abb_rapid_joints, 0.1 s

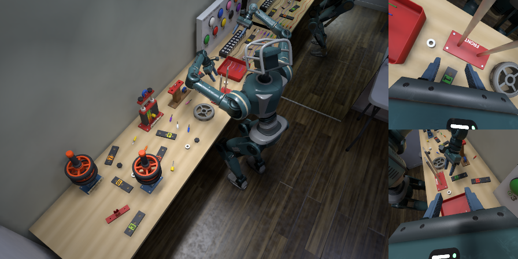R joints 109 57 -88 68 -33 97 -71, 488 -271 331, -8 80 -59, 99 11 1, 54. L joints 102 17 -104 77 134 -85 85, 426 6 127, -45 -25 -86, -49 87 1, 60. Torso joints 287. Base. Camera -579 1116 1521, 44 -39 -81, -68 -74 -1
T_ROB_R: MoveAbsJ [109.3,56.6,-87.8,67.8,-32.8,97.4,-70.5], vmax, fine, tool0;
T_ROB_R: g_MoveTo 53.9;
T_ROB_L: MoveAbsJ [101.7,16.9,-103.7,77.4,134.4,-85.3,84.7], vmax, fine, tool0;
T_ROB_L: g_MoveTo 59.8;
Set_torso [287.5];
Set_base [0.0,0.0,0.0];

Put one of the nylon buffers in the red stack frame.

T_ROB_R: MoveAbsJ [109.2,56.6,-87.8,67.8,-32.8,97.3,-70.6], vmax, fine, tool0;
T_ROB_L: MoveAbsJ [96.4,12.9,-103.3,74.9,139.7,-77.5,90.6], vmax, fine, tool0;
T_ROB_L: g_MoveTo 54.1;
Set_base [-0.2,0.0,0.0];
